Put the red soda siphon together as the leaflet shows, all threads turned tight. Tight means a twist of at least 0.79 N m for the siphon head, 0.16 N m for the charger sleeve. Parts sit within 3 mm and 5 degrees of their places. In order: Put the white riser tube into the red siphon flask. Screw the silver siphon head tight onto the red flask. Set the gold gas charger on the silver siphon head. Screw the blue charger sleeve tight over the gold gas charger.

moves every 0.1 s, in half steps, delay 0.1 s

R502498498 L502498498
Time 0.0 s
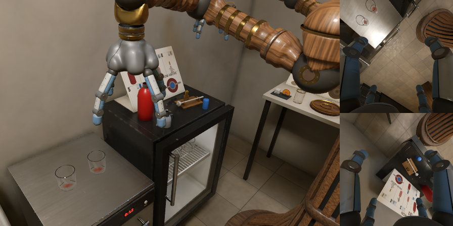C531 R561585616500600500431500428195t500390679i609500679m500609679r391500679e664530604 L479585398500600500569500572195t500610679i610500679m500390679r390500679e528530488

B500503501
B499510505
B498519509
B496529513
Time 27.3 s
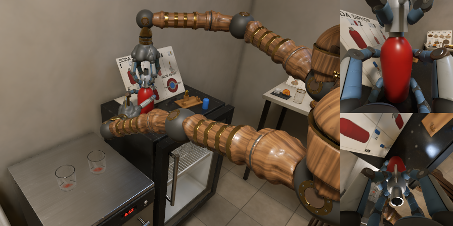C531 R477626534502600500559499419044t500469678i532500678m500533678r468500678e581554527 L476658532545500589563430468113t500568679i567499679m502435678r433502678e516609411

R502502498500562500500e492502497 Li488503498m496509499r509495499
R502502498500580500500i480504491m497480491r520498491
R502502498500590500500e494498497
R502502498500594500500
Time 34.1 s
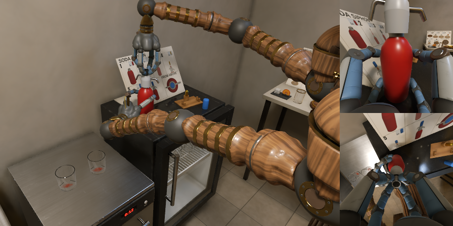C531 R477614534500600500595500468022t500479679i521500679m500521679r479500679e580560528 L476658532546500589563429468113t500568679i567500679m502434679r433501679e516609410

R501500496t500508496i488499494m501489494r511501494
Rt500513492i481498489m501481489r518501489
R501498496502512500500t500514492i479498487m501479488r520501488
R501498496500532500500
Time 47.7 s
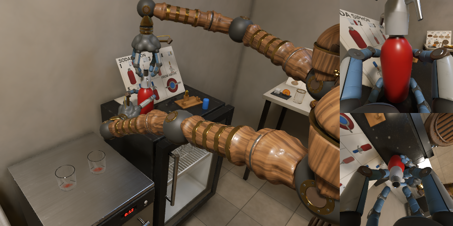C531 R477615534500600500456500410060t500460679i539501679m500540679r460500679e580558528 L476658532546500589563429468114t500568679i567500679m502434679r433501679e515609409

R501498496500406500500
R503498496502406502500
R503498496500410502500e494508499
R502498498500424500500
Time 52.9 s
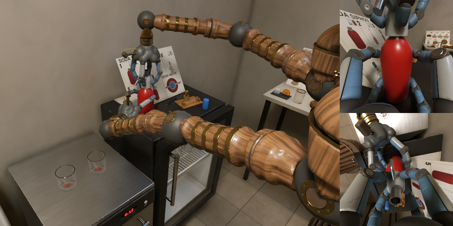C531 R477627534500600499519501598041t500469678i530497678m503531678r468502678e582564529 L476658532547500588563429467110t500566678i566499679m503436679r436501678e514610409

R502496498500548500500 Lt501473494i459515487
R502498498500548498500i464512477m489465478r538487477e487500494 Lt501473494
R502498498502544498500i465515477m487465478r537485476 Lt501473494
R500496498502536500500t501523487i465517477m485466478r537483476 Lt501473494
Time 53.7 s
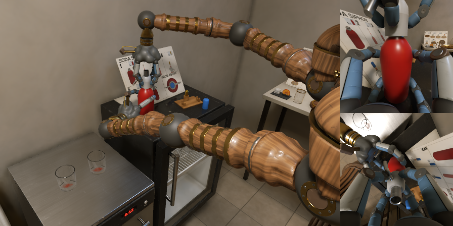C531 R477627534500600500561500579039t500470677i528494678m504529677r470506678e582563529 L477658532549500587561429466110t500565678i566499679m503435679r436501678e512611407

Rt501518491i471513483m492472484r532486482 Lt501474494r536482489
Rt500507497i490503496m497491496r511496496 Lt501474494
Rt500500499i500497500m501501500r500501500 Lt501474494
Rt500499500i501498500m500502500r499500500 Lt501473494
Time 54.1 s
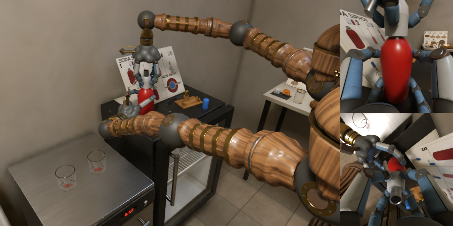C531 R477627534500600500561500579040t500469678i529496678m503529677r469506678e582563529 L476658532549501587561428466110t500565678i566499679m503435679r436501678e512611407

Rt500499500i501499500m500502500r498499500 Lt502473494
Rt500499500i501500500m499502500r497499500 Lt502473494
Rt500495500i506501500m499506501r493498500 Lt502473494r536481489
Rt500491500i510505500m498509501r492496500 Lt502473494
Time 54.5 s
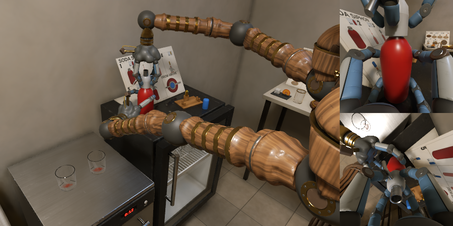C531 R477627534500600500563500578045t500466678i532493678m504531677r467506678e582562529 L476658532547500588562429467110t500566678i566499679m503435679r436501678e514610409

Rt500490500i511505500m498508501r493496500 Lt502473494m483539487
Rt500491501i506504501m498505501r496496501 Lt502473494
Rt500494501i501502501 Lt502473494
R501496496m499502500r499498500 Lt502473494i459516486
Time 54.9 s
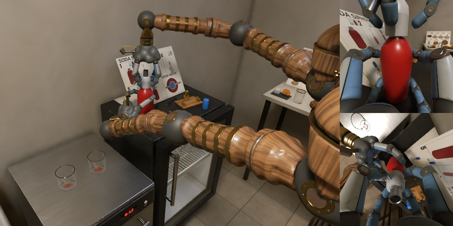C531 R477627534500600500564500577063t500456678i542498679m501540678r459502679e582563529 L476658532546500589562429467111t500566678i566499679m503435679r436501678e514609409

R501494496500498500500i499501500m499501500 Lt502473494
R501480496500490500500 Lt502473494r536480488
R503464496500480500500t500504500 Lt502473494
R503440496500472500500t500505500e487476492 Lt502473494i459517486m482539487
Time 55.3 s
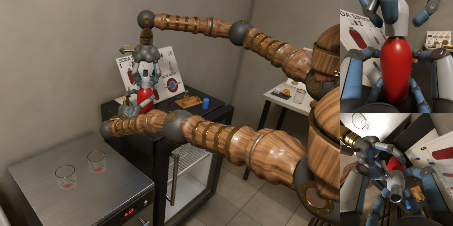C531 R477627534500600500562500578068t500453679i542500679m501541679r459500679e582562529 L476658532546500589562429468110t500566678i566499679m503435679r436501678e515609409

R504422501498470502500t500505500e490464490 Lt502473494
R514412511493472503500t500507498i489500496m500489497r511500497e501464494 Lt502473494
R528416527491472505500t500501500i500500499m500501500r500500501e514474500 Lt502473494
R549440549489464506500i502500501m500502501r498500501e533494512 Lt502473494
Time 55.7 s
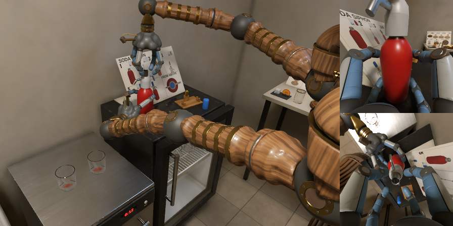C531 R478611535499600498543502590060t500459678i539500678m500539678r461500678e583554528 L476658532546500589562429468111t500566678i566499679m503435679r436501678e515609410

R566470566488454508500t500500501i501500502m500500501r499500501e549512521 Lt502473494
R578508576490446510500t500507500i493500501m500492500r508500500e556530528 Lt502473494
R582534581494442509500t500512500i488500500m500488500r512500500e556542526 Lt502473494m481539487
R584552581499444508500t500512500i489500500m500490500r510500500e553546523 Lt502473494
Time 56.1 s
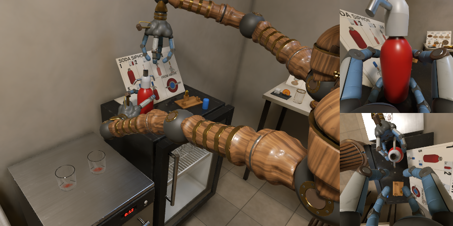C531 R489603546495599490516511598058t500460679i539500679m500538679r461500679e595555533 L476658532546500589563429468111t500566678i566499679m503435679r436501678e515609410

R582558577501448506500t500506497i489500496m500491496r510500496e556544518 Lt502473494r536479488
R581562573503450505500t500501500i498500500m500498500r502500500e548540514 Lt502473494
R582566569505452505500t500505498i493500497m500493497r507500497e549540512 Lt502473494
R578572566508452503500t500514494i482500491m500482491r518500491e547542508 Lt502473494
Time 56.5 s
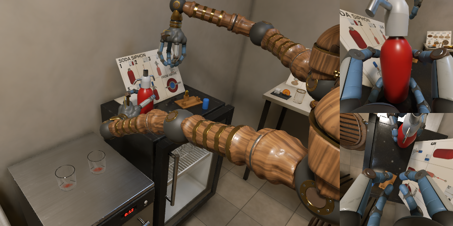C531 R507614564494599486474512596033t500473677i525500677m500526677r474500677e609564538 L476658532546500589563429468111t500566678i566499679m503435679r436501678e515609410

R576576564510450502500t500499501i501500501m500501501r499500501e542544505 Lt502473494
R570584556512456500500t500500501i498500500m500499500r501500500e535542506 Lt502473494
R563590547514466498500t500493504i511500506m500511506r489500506e536544502 Lt502473494m480539487
R549588535515478496500t500497502e526544500 Lt502473494
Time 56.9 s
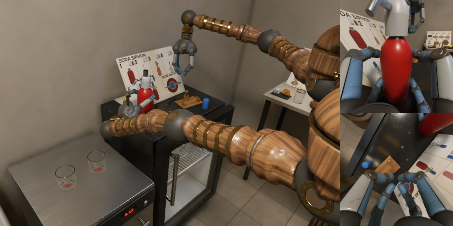C531 R525634581496599491438505578024t500476677i520500676m500520676r480500676e621573540 L476658532546500589563429468111t500566678i566499679m503435679r436501678e515609410

R535582522513488496500e512540500 Lt502473494
R520562512509496495500e498528500 Lt502474494i459518486
R510536504507500497500 Lt502473494
R504514499i501500500 Lt502473494
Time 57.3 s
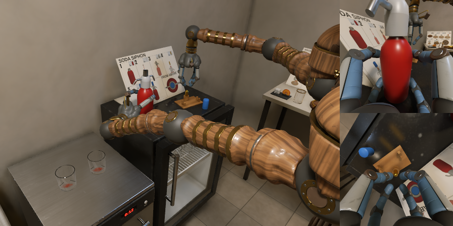C531 R533652588500600499429501571032t500474679i526500679m500526679r474500679e627581540 L476658532546500589563429468111t500566678i566499679m503435679r436501678e515609409

R502502498 Lt502473494
Lt502473494
Lt502473494
Lt502473494
R501502496 Lt502473494m479539487
R501510496 Lt502473494
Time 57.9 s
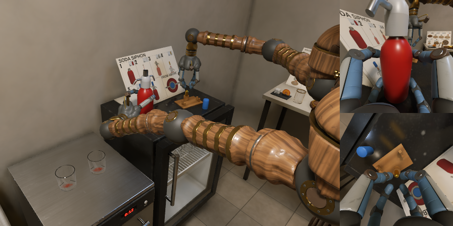C531 R534654588500600500430500571033t500473679i527500679m500526679r474500679e627582540 L476658532546500589563429468111t500566678i566499679m503435679r436501678e515609410

R500522498 Lt502473494
R498532498t500503500i497500500m500498500r503500500 Lt502473494
R499538496t500505500i495500500m500496500r505500500 Lt502473494
R501536496t500505500i495500500m500495500r505500500 Lt502473494
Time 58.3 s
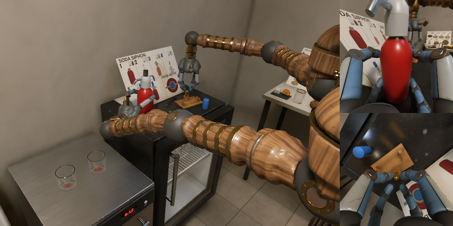C531 R534659588500600500430500571032t500474679i526500679m500526679r474500679e627585539 L476658532546500589563429468111t500566678i566499679m502435679r436501678e515609410

R500524498t500505500i494500500m500495500r505500500e488512498 Lt502473494
R501514496t500505500i494500500m500495500r505500500 Lt502473494
Rt500505500i494500500m500495500r506500500 Lt502473494
Rt500505500i494500500m500495500r506500500 Lt502473494
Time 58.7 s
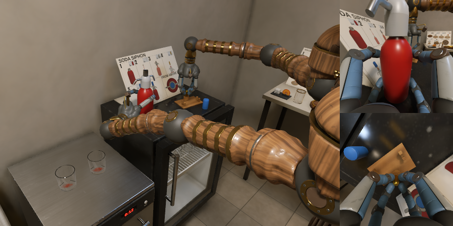C531 R533665588500600500430500571020t500481679i520500679m500520679r480500679e626588539 L476658532546500589563429468111t500566678i566499679m502435679r436501678e515609409

Rt500505500i494500500m500495500r506500500 Lt502473494m478539487
Rt500503498i495500497m500496498r505500497 Lt502473494
Rt500506496i489500493m500490494r510500493 Lt502473494
R500494498t500510493i484500489m500485490r516500489 Lt502473494i459519486
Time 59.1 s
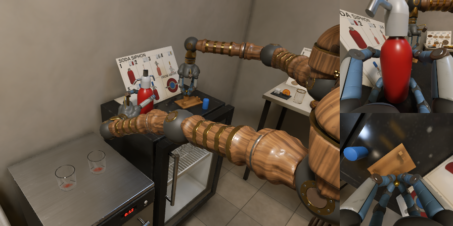C531 R534665588500600500430500571014t500484680i517500681m500518680r483500681e627588539 L476658532546500589563429468111t500566678i566499679m502435679r436501678e515609409

R500484498 Lt502473494
R501466496500496500500r515500492 Lt502473494m478539486
R499450496500492500500 Lt502473494
R491430494500478500500i485500492e481464503 Lt502473494
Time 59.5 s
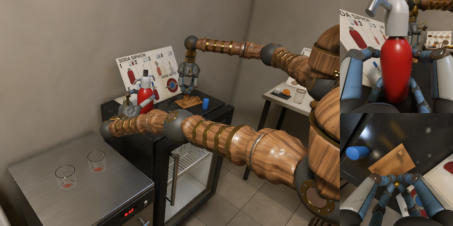C531 R534662588500600500429500570012t500485678i516500679m500517678r484500679e627586539 L476658532546500589563429468111t500566678i566499679m502435679r436501678e515609409

R479414490500462500500e471452503 Lt502473494
R465400482500446500500e459450501 Lt502473494
R450394473500436500500e450452498 Lt502473494
R441394464500436500500e438448496 Lt502473494m477539486
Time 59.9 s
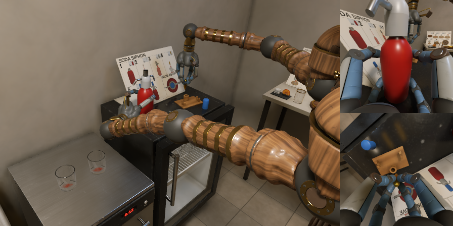C531 R529645586500600500412500548012t500485678i516500679m500517678r484500679e623577540 L476658532546500589563429468111t500566678i566499679m502435679r436501678e515609410

R435400452500440500500e432450493 Lt502473494
R430406444500444500500e431452488 Lt502473494
R429412437500446500500 Lt502473494
R429418431500448500500 Lt502473494
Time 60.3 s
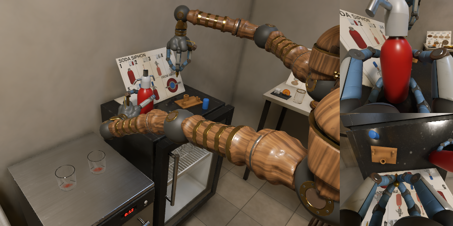C531 R515623577500600500400500504012t500485678i516500679m500517678r484500679e612565538 L476658532546500589563429468111t500566678i566499679m502435679r436501678e515609410

R428426425500448500500 Lt502473494
R425432418500448500500e427466475 Lt502473494
R426438412500448500500e423466473 Lt502473494
R426444408500450500500e426474469 Lt502473494
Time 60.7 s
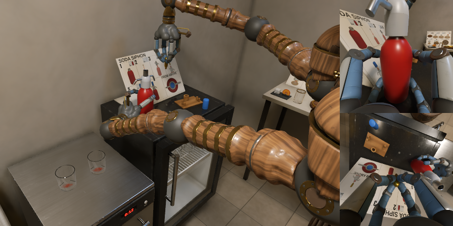C531 R498607561500600500407500464012t500485678i516500679m500517678r484500679e598557534 L476658532546500589563429468111t500566678i566499679m502435679r436501678e515609410

R429454407500452500500e426480467 Lt502473494
R436466412500462500500 Lt502473494
R444476422500474500500 Lt502473494
R463488443500486500500 Lt502473494
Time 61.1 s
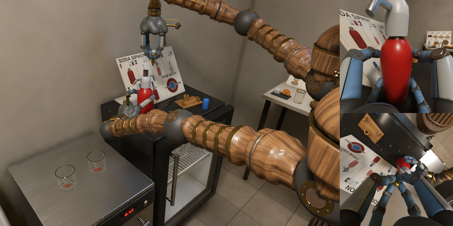C531 R483597542500600500425500434012t500485678i516500679m500517678r484500679e584551528 L476658532546500589563429468111t500566678i566499679m502435679r436501678e515609410

R480496464 Lt502473494
R493498483 Lt502473494
R499498492500500502500 Lt502473494i459520485
R501498496 Lt502473494
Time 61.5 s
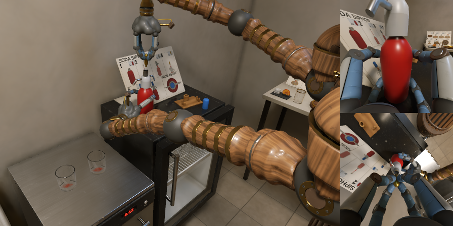C531 R477596534501600500429501429012t500485678i516500679m500517678r484500679e578551525 L476658532546500589563429468111t500566678i566499679m502435679r436501678e515609410

Lt502473494
Lt502473494
R501502496 Lt502473494
R500506498 Lt502473494
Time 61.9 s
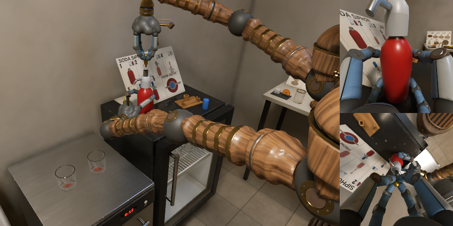C531 R477596533500600500429500429012t500485678i516500679m500517678r484500679e578551525 L476658532546500589563429468111t500566678i566499679m502435679r436501678e515609410

R502516500e490506498 Lt502473494
R502522500 Lt502473494
R500526498 Lt502473494
R500528498500500500500 Lt502473494
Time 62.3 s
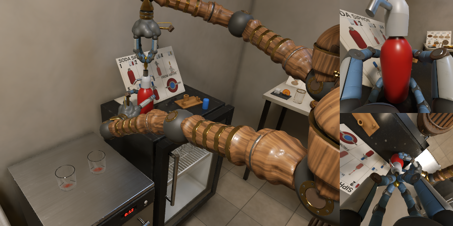C531 R477600534500600500429500429012t500485678i516500679m500517678r484500679e579552526 L476658532546500589563429468111t500566678i566499679m502435679r436501678e515609410

R500526498 Lt502473494
R501522496t500507497i489501494m499490495r511499494 Lt502473494
R503516496t500502499i496500498m500497498r504500498 Lt502473494
R502510498t500499500i501500500m500501500r499500500 Lt502473494
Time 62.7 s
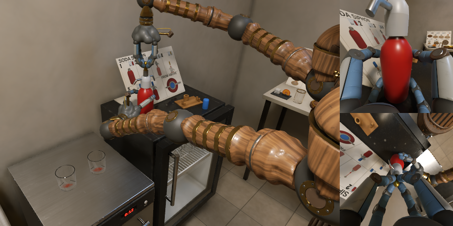C531 R476606534500600500429500429013t500484679i516500679m500517678r484500679e579556527 L476658532546500589563429468111t500566678i566499679m502435679r436501678e515609410

Ri501500500m500501500r499500500 Lt502473494
Rt500498500i502500500m500502500r498500500 Lt502473494
R501498496t500498500i502500500m500502500r498500500 Lt502473494
Rt500494500i506500500m500506500r494500500 Lt502473494
R501498496t500492500i508500500m500508500r492500500 Lt502473494
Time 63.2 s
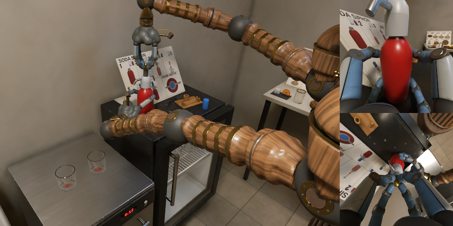C531 R477607534500600500429500429018t500482679i519500679m500519678r481500679e579557527 L476658532546500589563429468111t500566678i566499679m502435679r436501678e515609410

Rt500493500m500506500 Lt502473494
Lt502473494
Rt500499500r499500500 Lt502473494
Lt502473494
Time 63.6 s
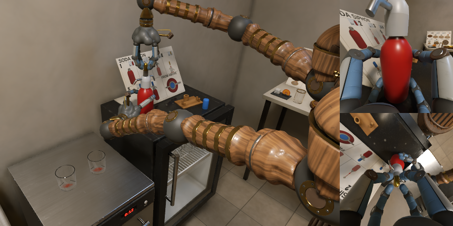C531 R477607534500600500429500429032t500474679i526500679m500526678r474500679e579557527 L476658532546500589563429468111t500566678i566499679m502435679r436501678e515609410

Lt502473494
Lt502473494
R501494496 Lt502473494
R503480496 Lt502473494
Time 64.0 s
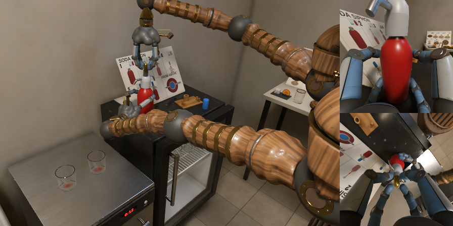C531 R476607534500600500429500429033t500474679i526500679m500527678r474500679e579557527 L476658532546500589563429468111t500566678i566499679m502435679r436501678e515609410

R505462497500498500500t500497500i503500500m500503501r497500500e489482492 Lt502473494
R518444501502496502500t500492500i508500500m500508501r492500500e511468498 Lt502473494
R537436506501494504500t500491500i509500500m500509500r491500500 Lt502473494
R566450515501492506500 Lt502473494
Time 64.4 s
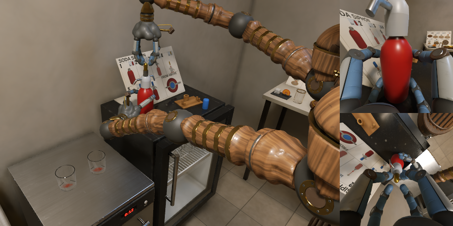C531 R478600534499600500430500428039t500470679i529500679m500529679r471500679e581552527 L476658532546500589563429468111t500566678i566500679m502435679r436501678e515609410

R589478525501492508500 Lt502473494
R602516533499492506500e605524538 Lt502473494
R605546536499494504500 Lt502473494
R604564534 Lt502473494
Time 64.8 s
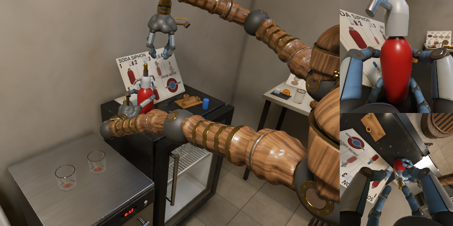C531 R495595540494600501435497424052t500464679i536500679m500536679r465500679e600552534 L476658532546500589563429468111t500566678i566499679m502435679r436501678e515609410

R600572533 Lt502473494
R598576535e593550514 Lt502473494
R593578536e590548507 Lt502473494
R591580536e579550503 Lt502473494
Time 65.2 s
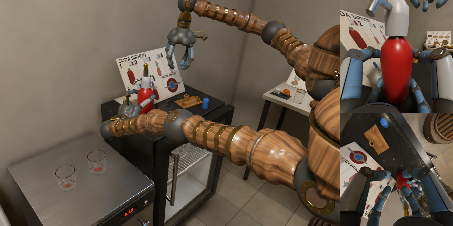C531 R514609547493600501436496424052t500464679i536500679m500536679r465500679e624563539 L476658532546500589563429468111t500566678i566499679m502435679r436501678e515609410

R589584535498502498500 Lt502473494
R589584535499504496500 Lt502473494
R587586535e566550491 Lt502473494
R585586537501504496500e561548488 Lt502473494
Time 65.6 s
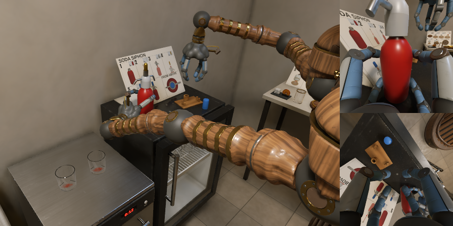C531 R537630557494600500434496425052t500464679i536500679m500536679r465500679e643575539 L476658532546500589563429468111t500566678i566499679m502435679r436501678e515609409

R583586536501506496500e557548485 Lt502473494
R572580530501506494500e543538487 Lt502473494
R561570525499506494500e530532489 Lt502473494
R542550517499506494500 Lt502473494
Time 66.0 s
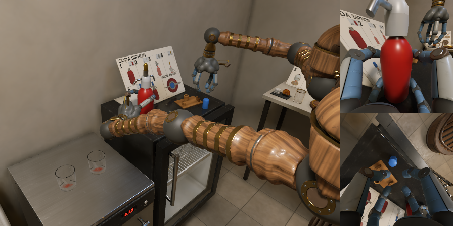C531 R555649565497600500432498427052t500464679i536500679m500536679r465500679e657584536 L476658532546500589563429468111t500566678i566499679m502435679r436501678e515609409

R525530510501506496500 Lt502473494
R511512504 Lt502473494
Lt502473494
Lt502473494
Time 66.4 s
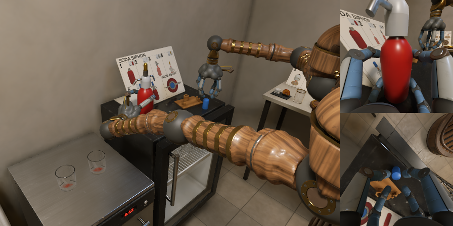C531 R561657568500600500429499430052t500464679i536500679m500536679r465500679e660588534 L476658532546500589563429468111t500566678i566499679m502435679r436501678e514609409

Lt502473494
R501498496 Lt502473494
R501504496 Lt502473494
R500512498 Lt502473494
R498524498 Lt502473494
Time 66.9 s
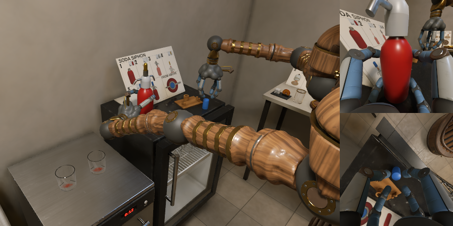C531 R561657568500600500429500430052t500464679i536500679m500536679r465500679e660588534 L476658532546500589563429468111t500566678i566499679m502435679r436501678e514609409

R499534496t500503500i496500500m500498500r503500500 Lt502473494
R501540496t500505500i494500500m500495500r505500500 Lt502473494
R501538496t500505500r505500500 Lt502473494
R500528498t500505500i494500500m500495500r505500500 Lt502473494
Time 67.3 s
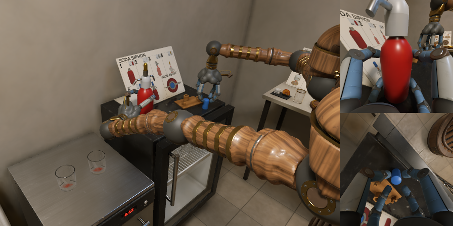C531 R561665568500600500429500429047t500467679i533500679m500534679r467500679e660592534 L476658532546500589563429468111t500566678i566499679m502435679r436501678e515609409

R500516498t500505500i494500500m500495500r505500500e494504501 Lt502473494
Rt500505500i494500500m500495500r506500500e491500503 Lt502473494
Rt500505500i494500499m500495500r506500500 Lt502473494
Rt500505500i494500499m500495500r506500500 Lt502473494
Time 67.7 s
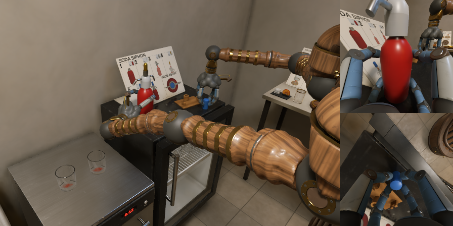C531 R561670568500600500429500429035t500473679i526500680m500528679r473500679e660594533 L476658532546500589563429468111t500566678i566499679m502435679r436501678e514609409

R502498498t500503500i498500499m500495500r501500499 Lt502473494
Ri497500499m500499500r503500499 Lt502473494
Rt500504498i493500497m500494497r508499497 Lt502473494
Rt500507496i488500495m500490495r513499495 Lt502473494
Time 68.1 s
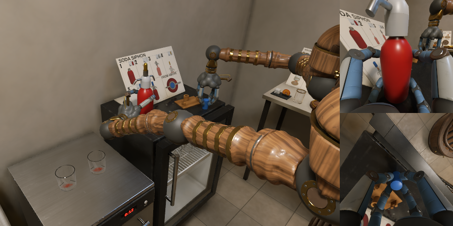C531 R561669568500600500429500429030t500476680i525500680m500525680r475501680e660594533 L476658532546500589563429468111t500566678i566499679m502435679r436501678e514609409

R498492498t500509495i486500493m500488494r514499493 Lt502473494
R496482497500496500500 Lt502473494
R486462500500486500500 Lt502473494
R473446504500476502500 Lt502473494
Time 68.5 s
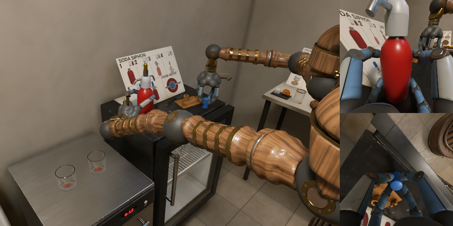C531 R560668568500600500430500429028t500477679i523500679m501524679r476500679e659594534 L476658532546500589563429468111t500566678i566499679m502435679r436501678e514609409

R452430508498462502500 Lt502473494
R434420507497452504500e429454522 Lt502473494
R418414504499448504500e419450521 Lt502473494
R413416499499450504500e412452518 Lt502473494
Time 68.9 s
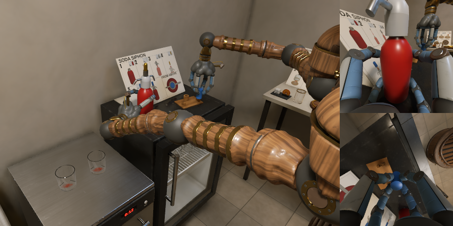C531 R550654570498600498452498413028t500477679i523500679m501524679r476500679e650586537 L476658532546500589563429468111t500566678i566500679m502435679r436501678e514609409

R408420493500452502500 Lt502473494
R409420489502456502500 Lt502473494
R408420482502458502500 Lt502473494
R411420475502458502500e409458497 Lt502473494
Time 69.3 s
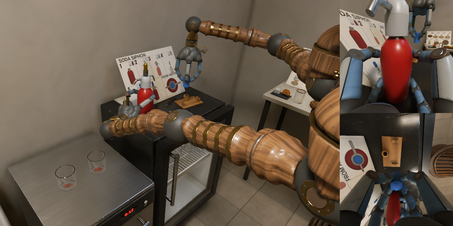C531 R530637569498600497486497401028t500477679i523500679m501524679r476500679e632575540 L476658532546500589563429468111t500566678i566500679m502435679r436501678e515609410

R412422467502458502500e408456493 Lt502473494
R413422463502460502500e411460487 Lt502473494
R414424457504460503500e410460483 Lt502473494
R417424449504458503500e412464479 Lt502473494
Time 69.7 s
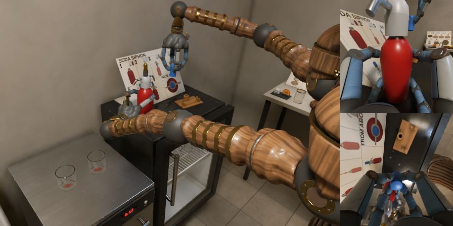C531 R508618562497600497522497403028t500477679i523500679m501524679r476500679e612566538 L476658532546500589563429468111t500566678i566499679m502435679r436501678e515609409

R421424442502456500500e411464473 Lt502473494
R423426438502456500500e412462469 Lt502473494
R427428431504456501500e417460466 Lt502473494
R431432426504458501500 Lt502473494
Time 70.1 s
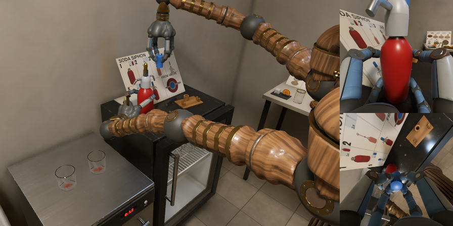C531 R490602550498600497553499415028t500477679i523500679m501524679r476500679e594556533 L476658532546500589563429468111t500566678i566499679m502435679r436501678e515609410

R441442429502466498500 Lt502473494
R454454437503476496500 Lt502473494
R469470454502486498500 Lt502473494
R483482471e472488483 Lt502473494
